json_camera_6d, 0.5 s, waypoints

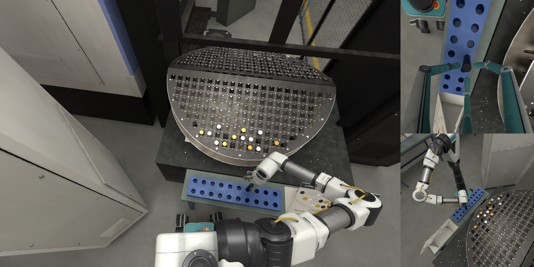R 321 310 1181, 1 48 88, 42 -80 44, 41, tips 0 -27 200, 23 13 200, -24 14 199. Base. Camera 1364, -1 -48 -88
{"arm": {"position": [0.321, 0.310, 1.181], "rotation": [-0.909, -0.362, 0.207, 0.418, -0.798, 0.435], "gripper": 0.041, "thumb": [0.000, -0.027, 0.200], "index": [0.023, 0.013, 0.200], "middle": [-0.024, 0.014, 0.199]}, "base": [0.000, 0.000, 0.000]}

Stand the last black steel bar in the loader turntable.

{"arm": {"position": [0.321, 0.323, 1.206], "rotation": [-0.909, -0.362, 0.207, 0.417, -0.796, 0.438], "gripper": 0.025, "thumb": [0.000, -0.022, 0.200], "index": [0.013, 0.008, 0.200], "middle": [-0.015, 0.009, 0.200]}, "base": [0.000, 0.000, 0.000]}
